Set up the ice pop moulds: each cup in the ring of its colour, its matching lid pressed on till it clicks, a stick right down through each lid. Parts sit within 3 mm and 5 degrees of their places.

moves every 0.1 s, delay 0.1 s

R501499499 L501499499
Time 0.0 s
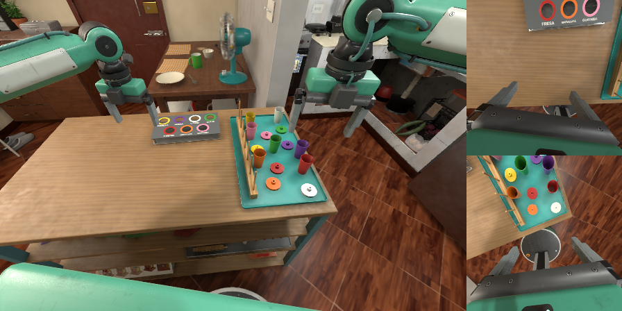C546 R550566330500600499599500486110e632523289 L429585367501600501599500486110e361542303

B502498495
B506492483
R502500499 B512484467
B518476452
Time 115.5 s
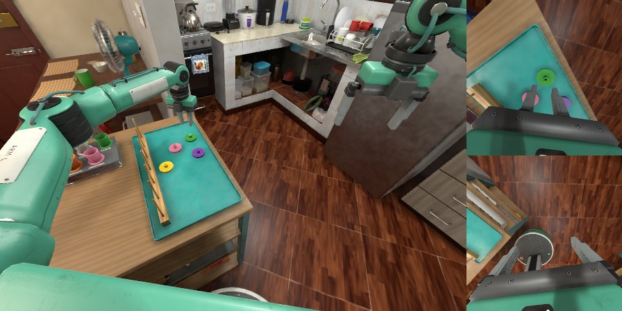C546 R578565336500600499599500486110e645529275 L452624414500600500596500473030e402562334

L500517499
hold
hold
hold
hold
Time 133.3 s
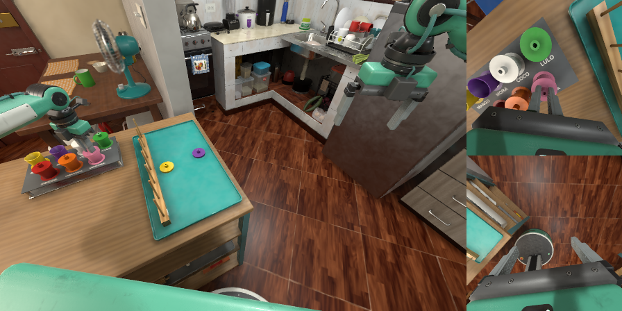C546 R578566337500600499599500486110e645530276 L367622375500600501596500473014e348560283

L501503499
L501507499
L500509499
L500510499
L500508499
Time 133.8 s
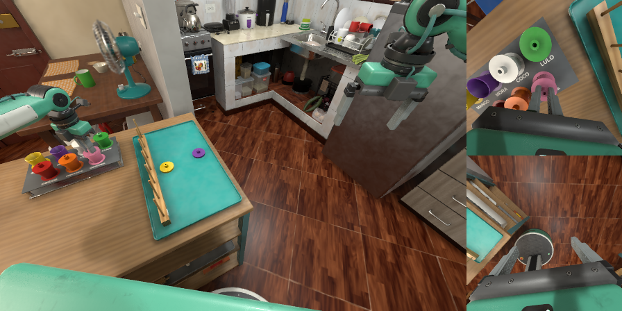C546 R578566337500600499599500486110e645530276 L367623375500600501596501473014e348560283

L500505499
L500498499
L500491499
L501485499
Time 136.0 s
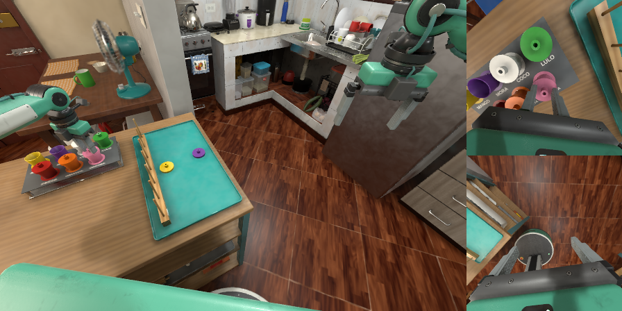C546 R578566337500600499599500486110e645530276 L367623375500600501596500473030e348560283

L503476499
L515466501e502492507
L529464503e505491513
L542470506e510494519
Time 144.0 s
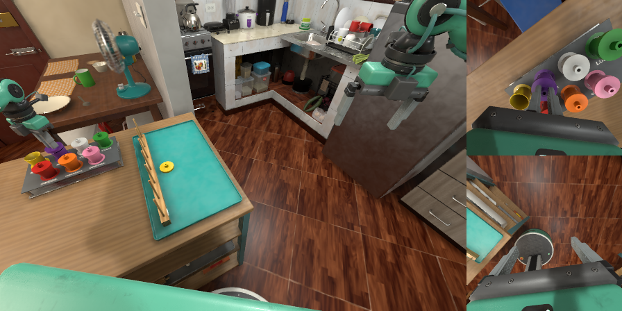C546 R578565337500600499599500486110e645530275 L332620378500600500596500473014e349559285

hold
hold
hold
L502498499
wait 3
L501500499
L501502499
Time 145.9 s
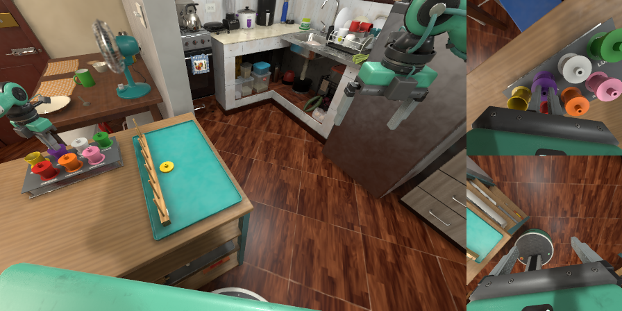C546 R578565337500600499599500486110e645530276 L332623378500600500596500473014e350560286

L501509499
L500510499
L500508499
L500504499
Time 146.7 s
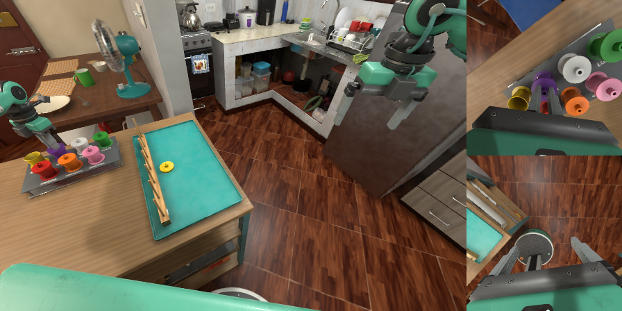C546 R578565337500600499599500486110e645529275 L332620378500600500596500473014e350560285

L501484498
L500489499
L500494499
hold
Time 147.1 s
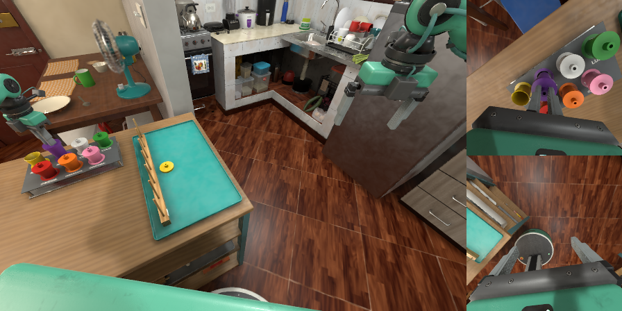C546 R578565337500600499599500486110e645530275 L332616378500600500596500473014e349559286

hold
hold
L501507499e501499503
L501516499e502502502
L500517499e502504503
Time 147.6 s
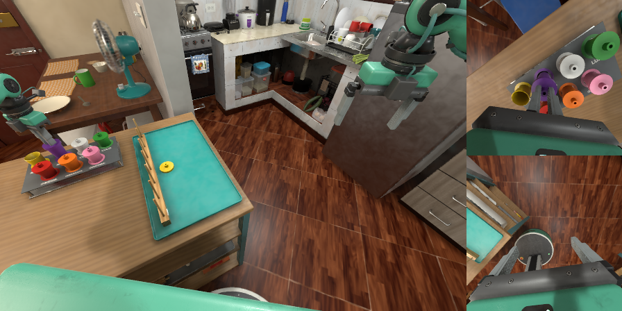C546 R578565337500600499599500486110e645530276 L332617378500600500596500473014e349559286

L500512499500500500516e502504503
L501505499e502502502
Le501499504
hold
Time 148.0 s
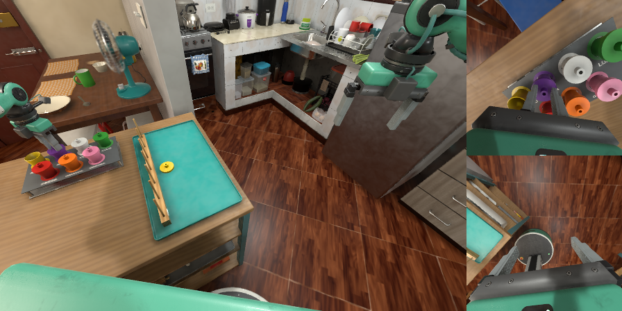C546 R578566337500600499599500486110e645530275 L332623378500600500596500473030e350560286

L501499499
hold
hold
L501488499
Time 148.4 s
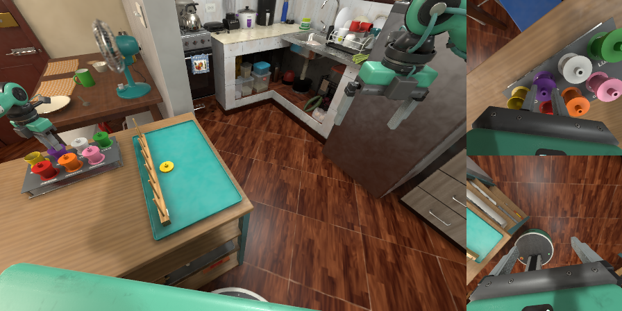C546 R578565337500600499599500486110e645529276 L332623378500600500596500473030e350559286

L503476499
L514466498501502500500
L527463496501504500500
L539468495501505499500
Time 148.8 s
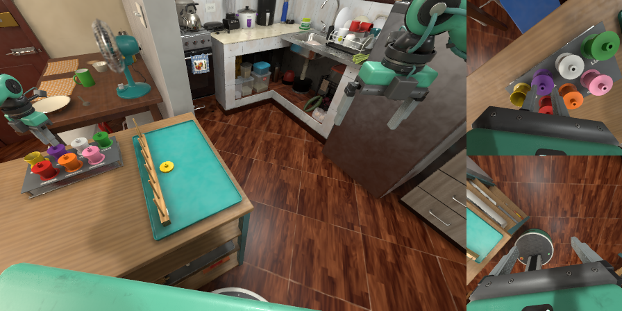C546 R578565337500600499599500486110e645529275 L334615378500600501596500472030e349558285

L547478496501506499500
L551486496501508500500
L553490496501508500500
L554493495501508499500
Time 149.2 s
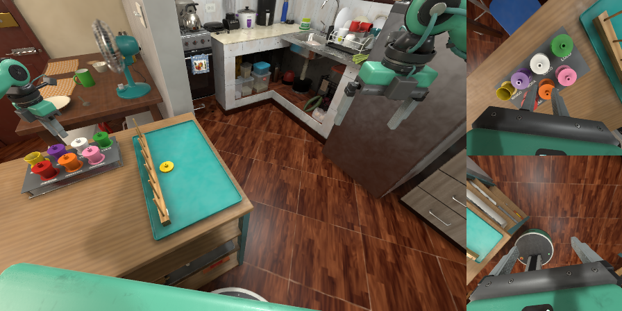C546 R578565337500600499599500486110e645529276 L355604376500600503593501462030e347556281

L555495495501508499500e504497505
L555496495500508499500
L555496496501508499500
L554498495501508499500
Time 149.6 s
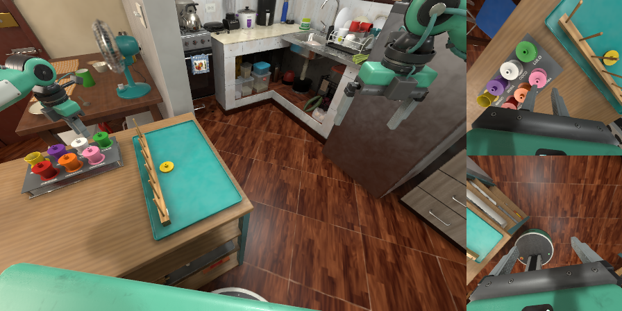C546 R578565337500600499599500486110e645530276 L378602374501600504588501452030e349556284

L554498495501508499500
L554497496501507499500
L555497496501507499500e511498520
L554498495501508499500e512496521
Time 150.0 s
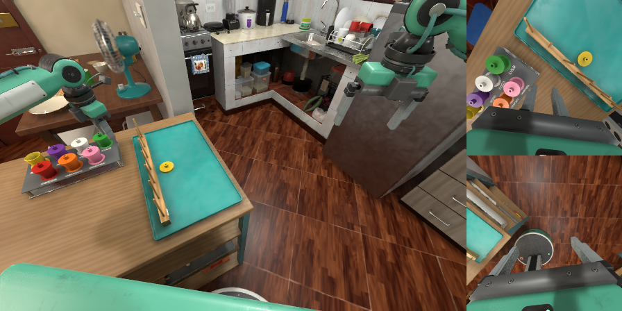C546 R578566337500600499599500486110e645529276 L401602372503600505582501443030e352556291

L553500495501508499503
L552506495501508499500
L549515496501507498500
L541528497500506499500
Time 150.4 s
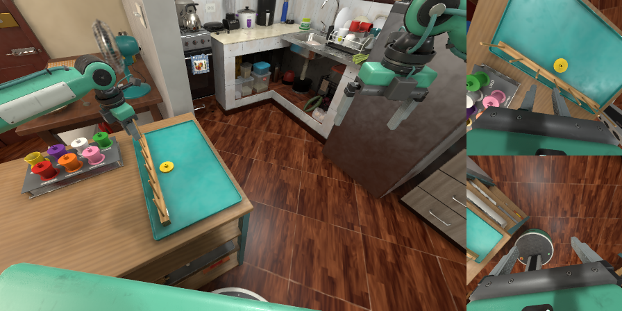C546 R578566337500600499599500486110e645530276 L423604370504600506575501433033e358556300

L532539497500505499500
L521546497e509514511
L512547498501501499500e506513507
L505540499
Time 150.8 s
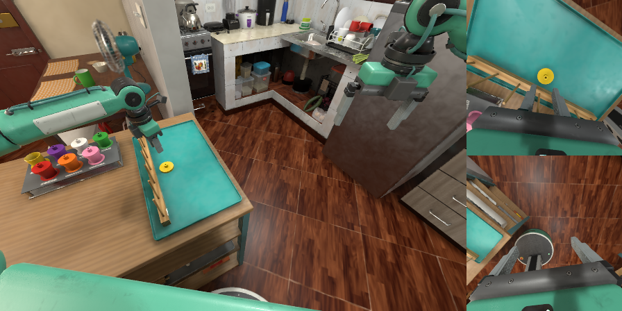C546 R578566336500600499599500486110e645530275 L435621369506600506571500429033e362562305

L501530499
L500514499
L500504499
hold
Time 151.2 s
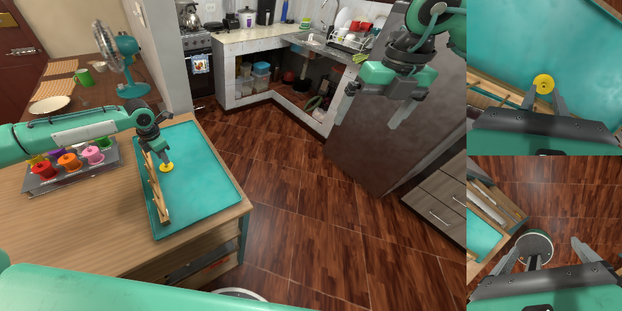C546 R578565336500600499599500486110e645529275 L436631369506600506571500429033e362564305

hold
hold
hold
L499499499
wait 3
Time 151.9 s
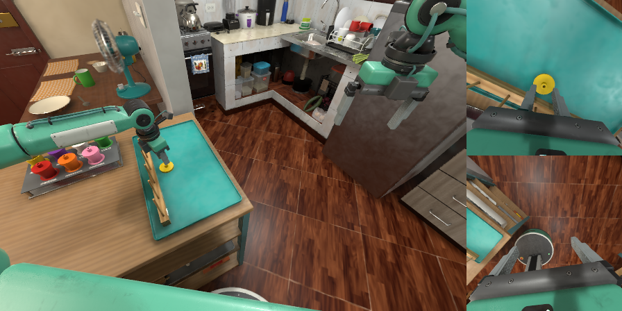C546 R578565336500600499599500486110e645529275 L436631369506600507571500429033e362564305

L500508499
L499516499500501500500
L499521499
L500519499
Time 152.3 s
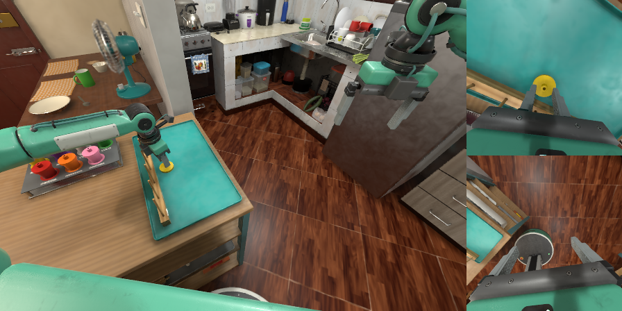C546 R578565337500600499599500486110e645529275 L435637369507600506570500429033e362567305

L500512499
hold
L500501499500500501467
hold
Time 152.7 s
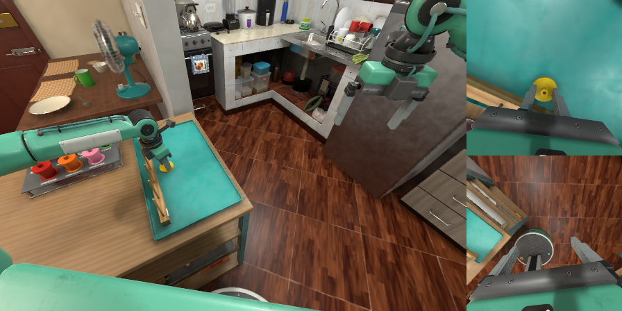C546 R578565337500600499599500486110e645529276 L436640369506600506570500429032e363568306

hold
hold
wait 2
L499489499
L499475499
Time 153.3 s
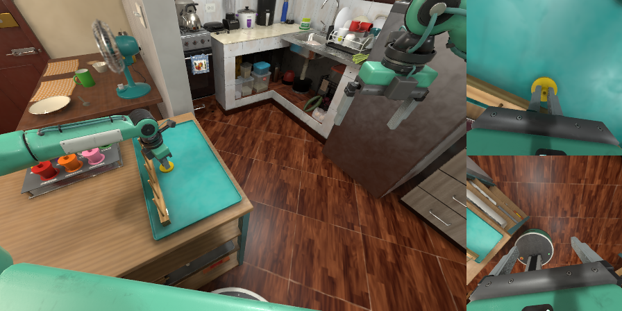C546 R578565337500600499599500486110e645530276 L436640369506600506570500428014e363567306

L500458499e498483500
L501448499
L501442499
L498444499
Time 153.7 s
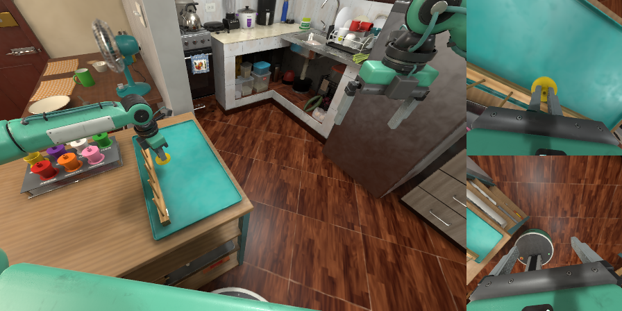C546 R578565336500600499599500486110e645529275 L435625369506600507570501429014e362562305

L489447498500500499500
L477452498
L464463498e488488483
L454474498e486491479
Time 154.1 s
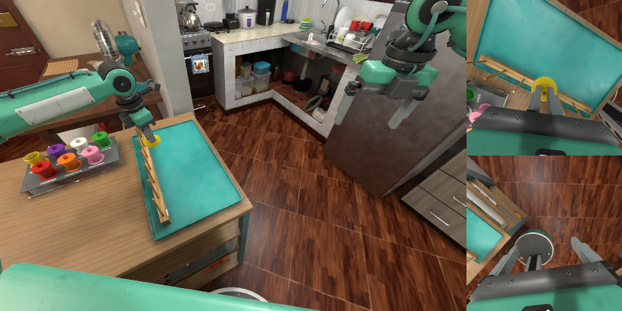C546 R578565336500600499599500486110e645529275 L429601369507600507570500429014e357554299

L447485498e483496473
L445493498
L445498498
L445501498
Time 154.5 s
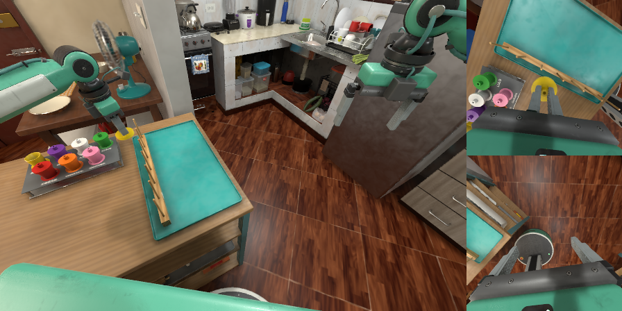C546 R578566337500600499599500486110e645530275 L407596369507600507570500429014e350555287

L444504498
L445505498
L446506498
L445506498
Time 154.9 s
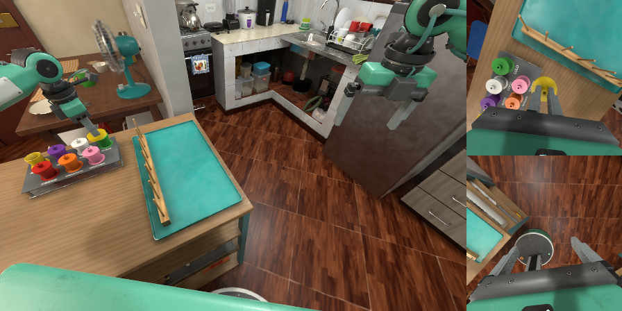C546 R578566337500600499599500486110e645530276 L383598369507600507570500429014e346556278

L445506498
L446505498500500500500
L446505498
L446505498
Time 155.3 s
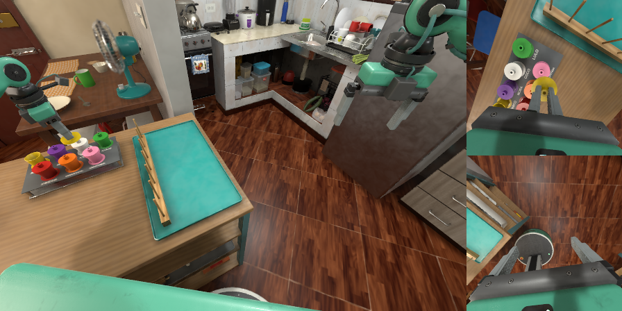C546 R578566337500600499599500486110e645530276 L362601369507600506570500428014e344557273

L446506498
L446506498
Re499500501 L446506498e502497507
L449509499
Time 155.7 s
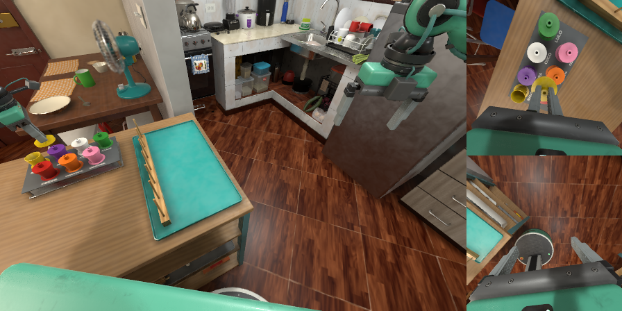C546 R578566337500600499599500486110e645530276 L336604369507600506570500428014e344557273

L454518499
L462529499
L477531499
L491527499
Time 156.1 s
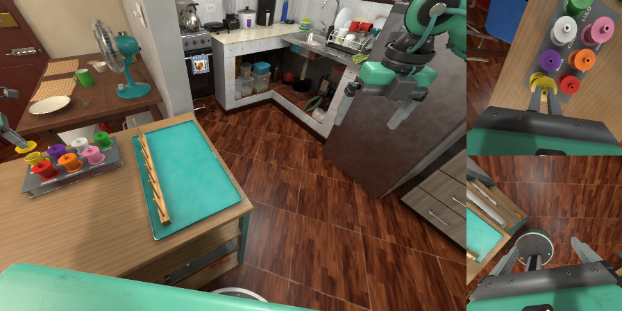C546 R578565337500600499599500486110e645529275 L317613369507600506570500429014e346558278

L498516499
hold
hold
hold
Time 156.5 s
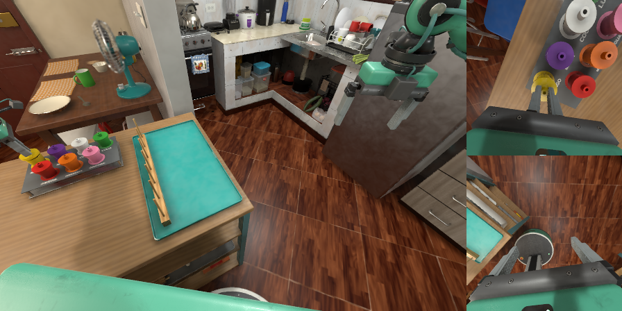C546 R578565337500600499599500486110e645529275 L315620369506600506570500429014e346559278

hold
hold
L502498500
L503498500
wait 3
